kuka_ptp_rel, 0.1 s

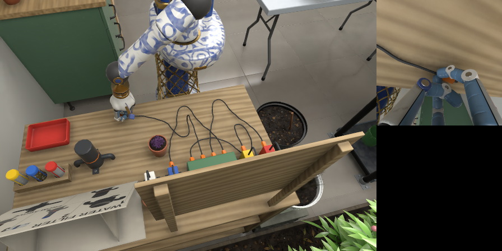R joints 1 59 -56 112 65 43 11, 364 -326 11, -3 -13 -99, -24 -96 13, 12, tips 0 28 100, 7 0 139, -7 0 139. Torso joints 538. Base. Camera 955 -206 818, -51 13 -85, 25 97 0

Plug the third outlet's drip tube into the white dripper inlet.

PTP_REL {A1 1.26, A2 -0.82, A3 -0.06, A4 -0.44, A5 -0.26, A6 2.13, A7 -0.81}
GRIP(10.4)
